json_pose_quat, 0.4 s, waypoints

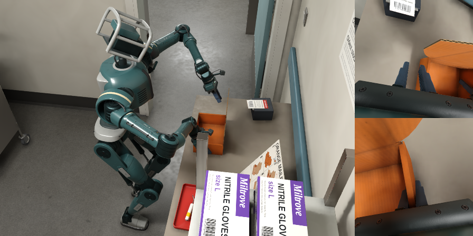R 473 -90 23, 51 2 -86, 4 -100 0, 9. L 485 208 135, 50 -16 -85, 1 -98 19, 24. Base. Camera 606 -1357 1410, -17 72 -67, 98 20 -3
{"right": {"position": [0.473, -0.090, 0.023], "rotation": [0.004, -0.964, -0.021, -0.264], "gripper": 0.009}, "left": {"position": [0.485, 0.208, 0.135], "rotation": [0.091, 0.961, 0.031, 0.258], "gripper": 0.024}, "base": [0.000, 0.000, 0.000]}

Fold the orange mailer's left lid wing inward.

{"right": {"position": [0.474, -0.093, 0.011], "rotation": [0.002, -0.961, -0.022, -0.276], "gripper": 0.000}, "left": {"position": [0.569, 0.216, 0.139], "rotation": [0.174, 0.953, 0.054, 0.243], "gripper": 0.000}}
